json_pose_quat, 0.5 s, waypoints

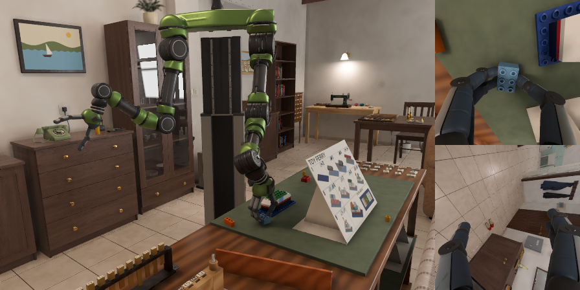R 467 -593 1135, 61 -60 -52, 36 -38 85, 126, tips 0 -75 146, 12 74 147, -12 74 147. L 571 229 840, 0 0 -100, -59 81 1, 25, tips 0 21 144, 12 -21 146, -12 -22 146. Base. Camera 1692 222 1350, -97 -14 -20, -14 99 -3
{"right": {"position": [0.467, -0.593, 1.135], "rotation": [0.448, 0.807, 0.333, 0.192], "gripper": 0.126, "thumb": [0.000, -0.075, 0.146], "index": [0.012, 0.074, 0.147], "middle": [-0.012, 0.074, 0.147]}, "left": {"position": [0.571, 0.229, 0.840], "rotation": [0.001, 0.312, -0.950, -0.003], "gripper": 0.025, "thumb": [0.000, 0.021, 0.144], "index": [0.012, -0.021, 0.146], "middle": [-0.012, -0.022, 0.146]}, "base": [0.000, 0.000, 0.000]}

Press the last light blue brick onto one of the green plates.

{"right": {"position": [0.467, -0.593, 1.136]}, "left": {"position": [0.571, 0.229, 0.832], "rotation": [0.000, 0.312, -0.950, -0.002], "gripper": 0.010, "thumb": [0.000, -0.002, 0.134], "index": [0.012, 0.001, 0.138], "middle": [-0.012, -0.001, 0.138]}}
